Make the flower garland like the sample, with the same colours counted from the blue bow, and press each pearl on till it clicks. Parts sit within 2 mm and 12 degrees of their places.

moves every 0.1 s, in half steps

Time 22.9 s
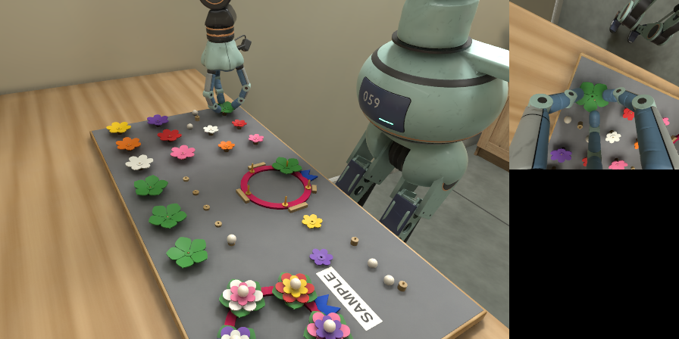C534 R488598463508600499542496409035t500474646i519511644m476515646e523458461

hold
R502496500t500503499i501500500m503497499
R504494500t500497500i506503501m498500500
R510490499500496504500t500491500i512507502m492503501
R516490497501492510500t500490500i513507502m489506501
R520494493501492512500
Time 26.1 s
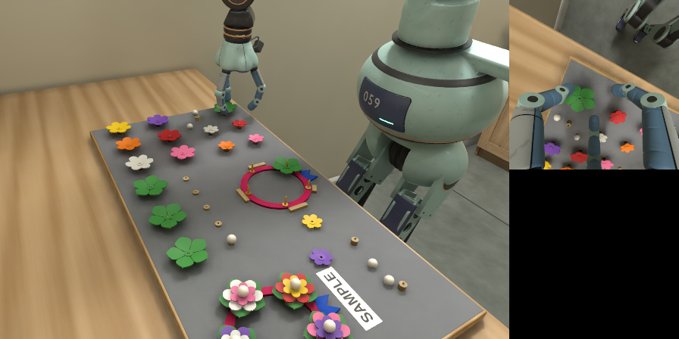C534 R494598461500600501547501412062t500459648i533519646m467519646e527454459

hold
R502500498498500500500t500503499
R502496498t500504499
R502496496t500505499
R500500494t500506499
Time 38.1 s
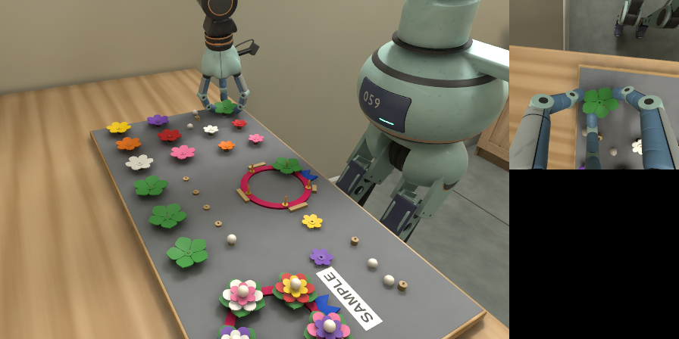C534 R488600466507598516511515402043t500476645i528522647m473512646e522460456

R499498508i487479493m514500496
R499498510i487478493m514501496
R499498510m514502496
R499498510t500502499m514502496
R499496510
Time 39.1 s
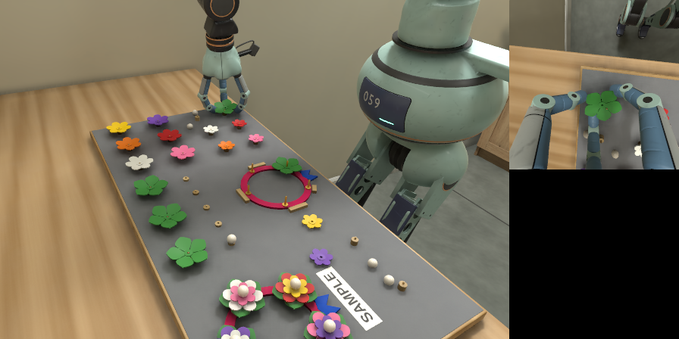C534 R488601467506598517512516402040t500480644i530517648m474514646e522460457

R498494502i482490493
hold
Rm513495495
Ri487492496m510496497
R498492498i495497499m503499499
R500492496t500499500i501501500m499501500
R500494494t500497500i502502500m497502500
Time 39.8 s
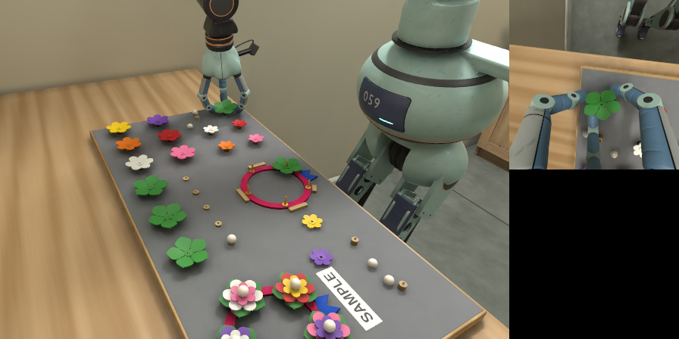C534 R488601467507598517513516402044t500479644i532518648m472514646e522460457

R501496490t500495500i504503499m496503500
R503500490t500482502i507505499m490507500
R505500492t500480502i507505498m490508500
R504494496t500483502i501501499m493506500
R502484500500498500500t500495501i498499499m499502500
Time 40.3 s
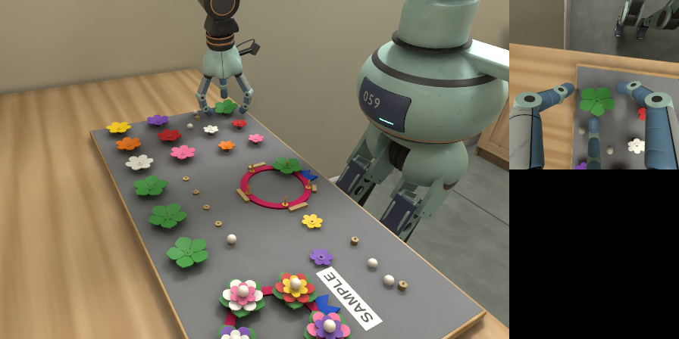C534 R488599465507598517513516402072t500457646i538522647m462522646e522459455

R500476500494488500500t500501500m502499500
R500470496490478501500
R501476488488472501500i499499500
R503484482486468503500i499499500
R502494478486468503500
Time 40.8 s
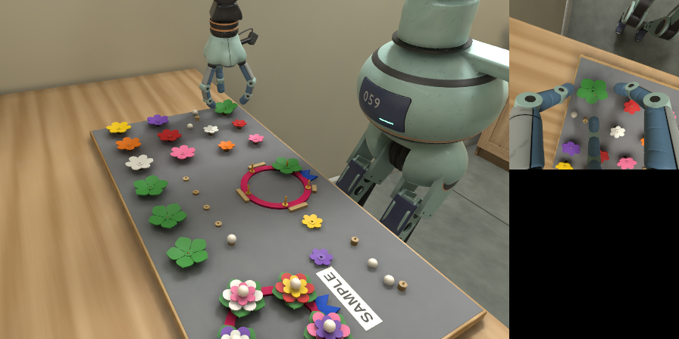C534 R489594462502600508535507407067t500459646i536521646m464520647e527454457

R502500478488470503500
R503506484488474501500
R501508490490476501500
R500506496494486500500
hold
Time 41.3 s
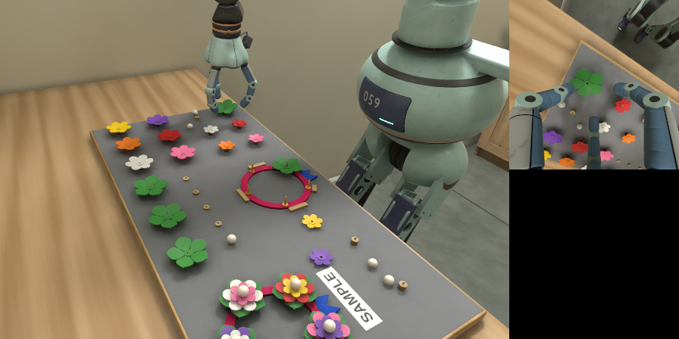C534 R489595458500600500552500415067t500459646i536521646m464520647e527453458

hold
R502508498
R502514498498500502500
R502514498
R500510500
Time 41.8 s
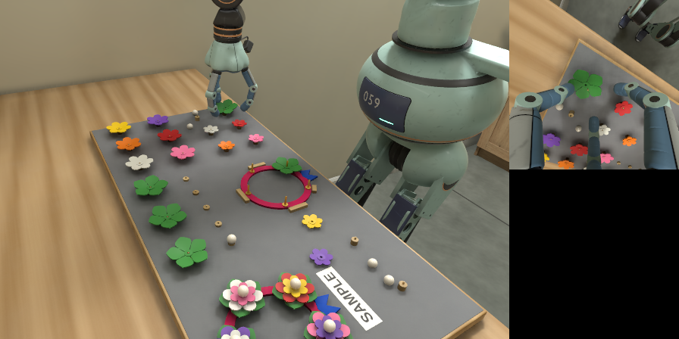C534 R489597458500600499552500415067t500459646i536521646m464520647e526455458

R500508500
R500508500
R500508500
R500508500t500499501
hold
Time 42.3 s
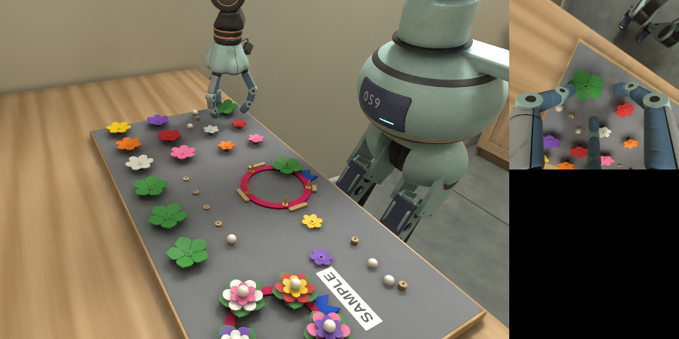C534 R489598458499600500552501415065t500461645i536521646m464520647e525456458

Rt500497502
hold
Rt500495502
R502508500
Rt500494502
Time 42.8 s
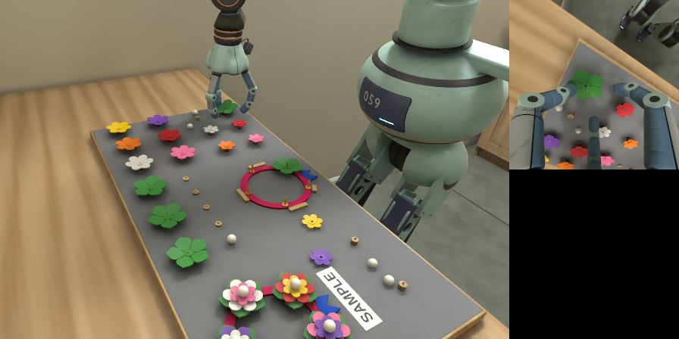C534 R489598458499600500552501415065t500462646i536521646m464520647e525456457

Rt500493502
hold
Rt500492501
hold
Rt500492501
Rt500492501
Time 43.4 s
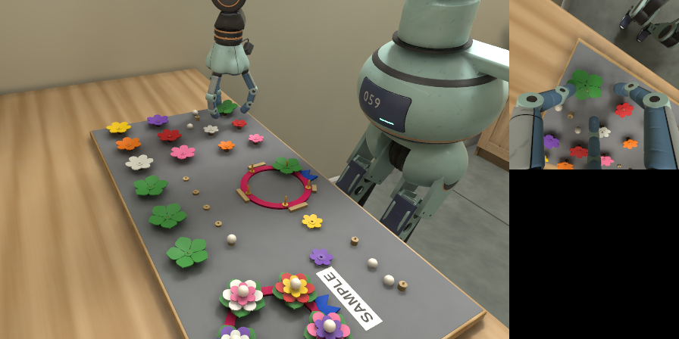C534 R489598458499600500552501415066t500461646i536521646m464520647e525456457

hold
Rt500492502
Rt500492502
Rt500492502
hold
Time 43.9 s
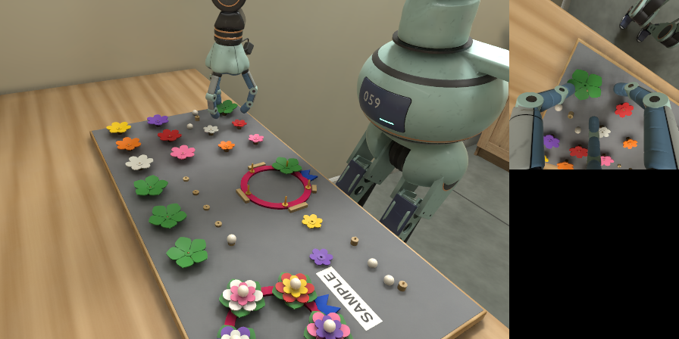C534 R489598458499600500552501415067t500459647i536521646m464520647e525455457

Rt500492501
hold
hold
hold
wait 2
Rt500494501
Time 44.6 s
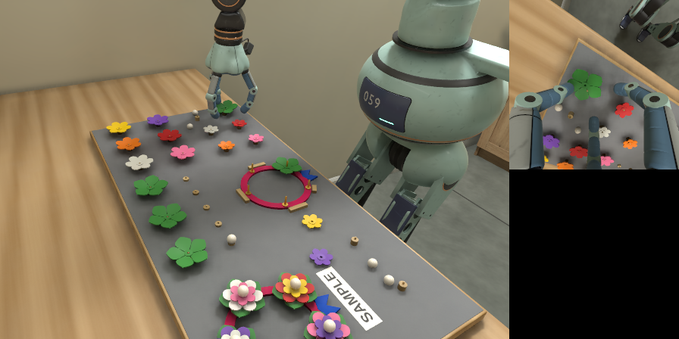C534 R489598458499600500552501415068t500458647i536521646m464520647e525456457

hold
Rt500495501
hold
R498508502t500496501
R496508504
R494512504
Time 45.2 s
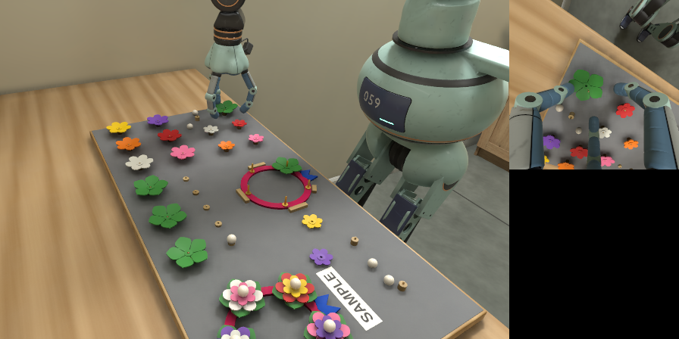C534 R489598458499600500552501415067t500459646i536521646m464520647e525456457

R494514504t500496501
R496516504t500495502
R498520504
R498522504
R500526502t500491503
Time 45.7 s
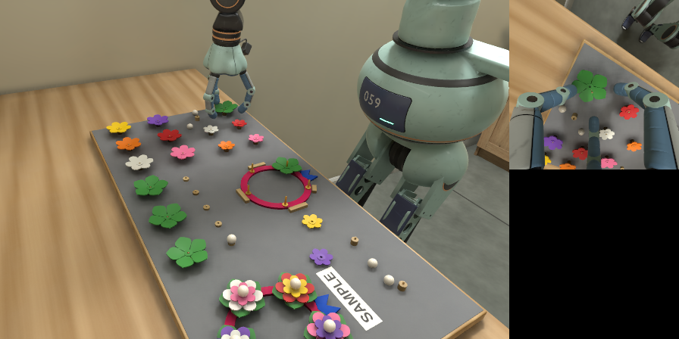C534 R488599459497600502552503415064t500463645i536521646m464520647e524456458

Rt500490503
Rt500488503
hold
R504524502493500492500t500487503
Rt500486504
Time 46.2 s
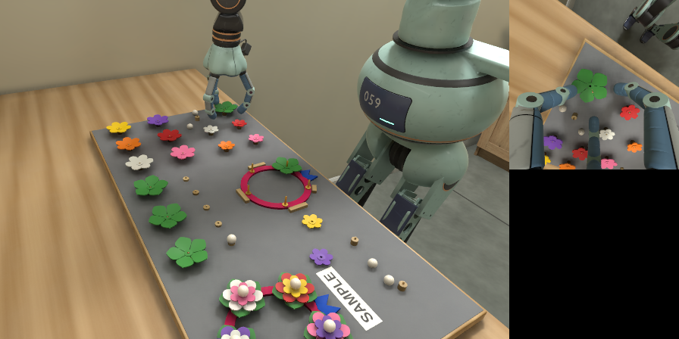C534 R488599459497600502553503415064t500463645i536521646m464520647e524456457

hold
Rt500485504
hold
R504518502t500485504
R506508500t500485504
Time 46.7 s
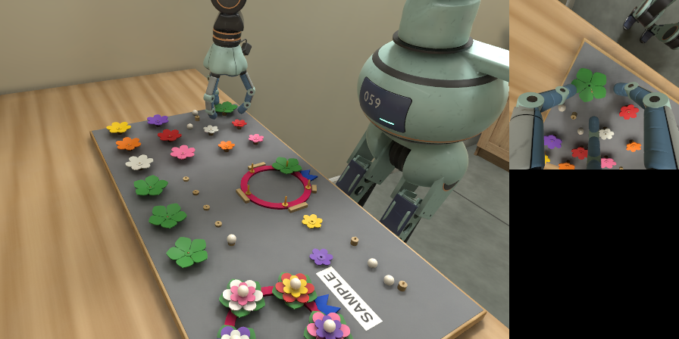C534 R488599458497600502553503415065t500461646i536521646m464520647e525456457

R506496500t500485503
R504488502
R502482502496512496500t500500499
R500482502494526498500t500509498
R498490502494536498500t500510498
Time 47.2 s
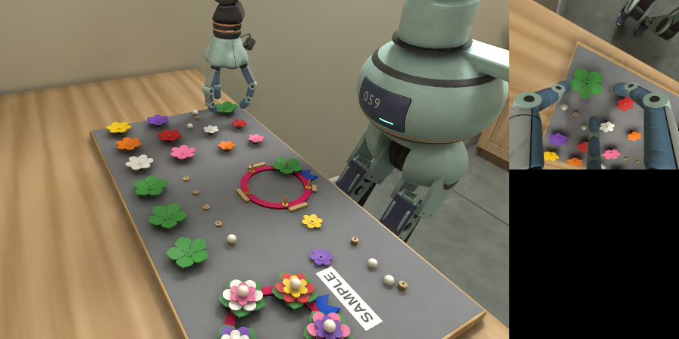C534 R489595459499600498542499409070t500454648i536521646m464520647e527454459

R498496502494538498500
R498498502494538498500
R498500504496538498500
R498502504496538498500
R498502504494538498500
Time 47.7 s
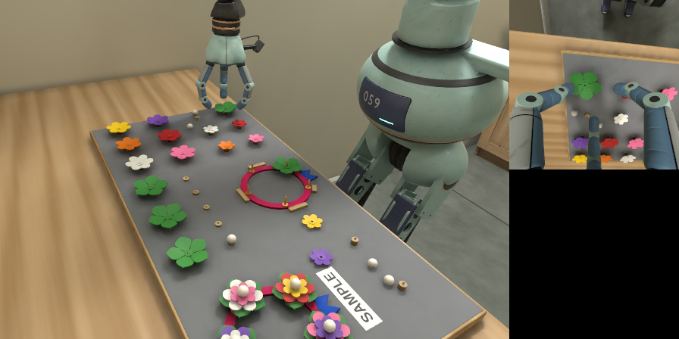C534 R488595459499600494507494400067t500458647i536521646m464520647e527453461

R498504504494538498500
R500506502496538498500
R500504502496528500500
R500502502498512500500
hold
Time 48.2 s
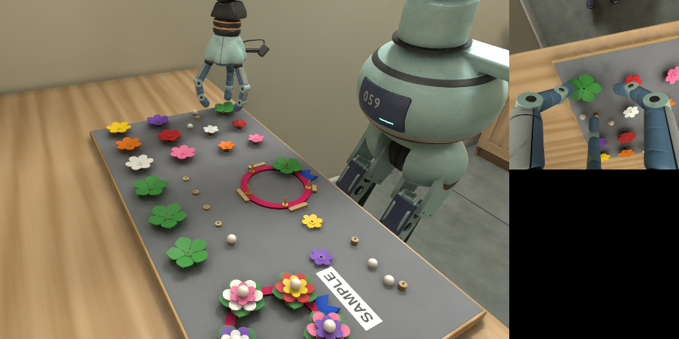C534 R488596460498600491483491402067t500458647i536521646m464520647e526454462

hold
hold
R500504500
R500510500
R500512502
R500512504
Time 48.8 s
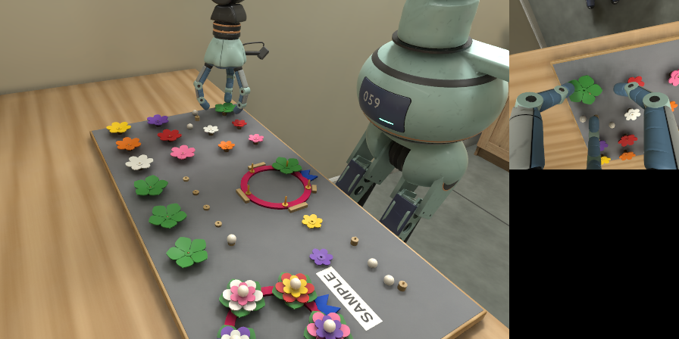C534 R488597460498600491483491402067t500459647i536521646m464520647e525455462

R500510504
R502512504
R502516502
R500518502
R500520502t500495502
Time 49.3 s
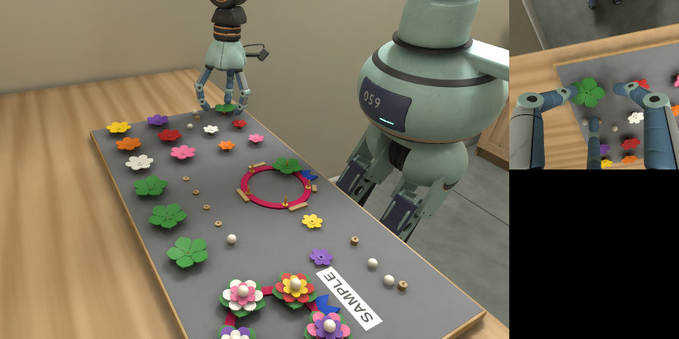C534 R488599461498600492483492402063t500465644i536521646m464520647e524456462

R500522502t500492503
Rt500490504
Rt500487504
Rt500485505
Rt500484505
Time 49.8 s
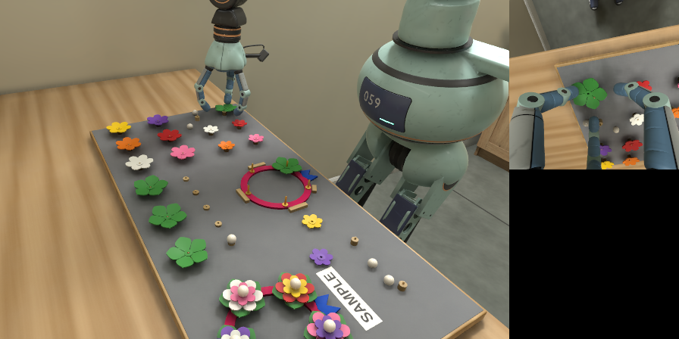C534 R488599462498600493483493402062t500466644i536521646m464520647e524457462

Rt500483504
Rt500483504
Rt500483504
R502518498t500483503
Rt500484503
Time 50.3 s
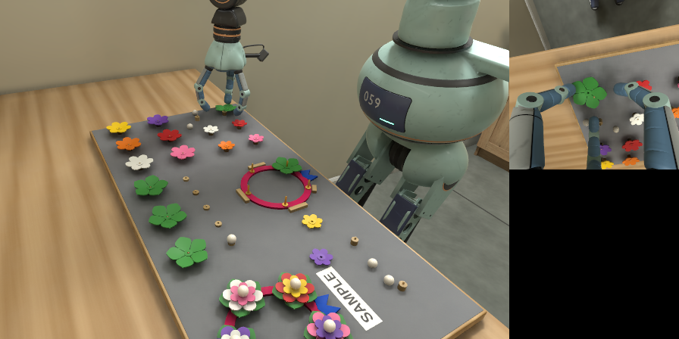C534 R488599462498600494484494402066t500460646i536521646m464520647e524456462

Rt500484503
Rt500492501
Rt500503500
Rt500506499
Rt500508499
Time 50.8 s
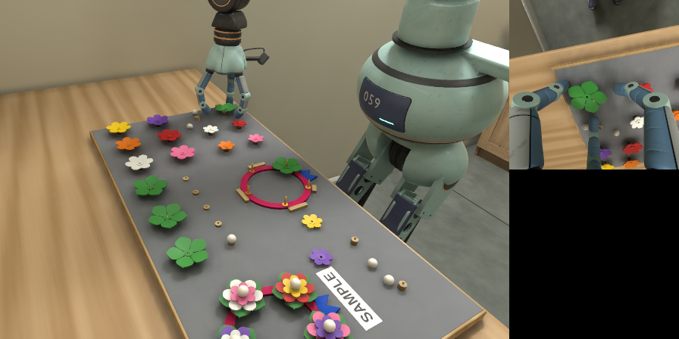C534 R488601462498600492483492402073t500449648i536521646m464520647e523458463

Rt500509499
Rt500510499
Rt500510499
Rt500510499
Rt500511499
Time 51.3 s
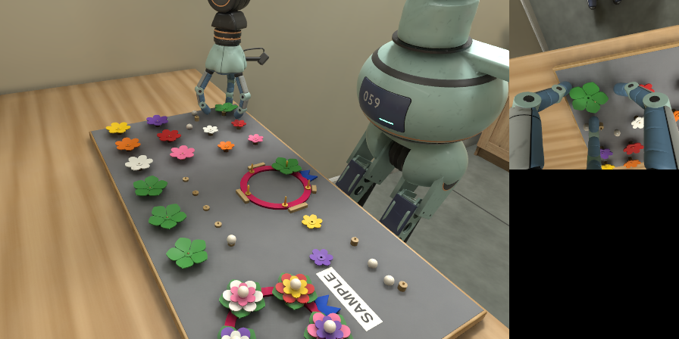C534 R488601462498600492483492402070t500455647i536521646m464520647e523458463

Rt500511498
Rt500511498
Rt500511498
hold
Rt500510499
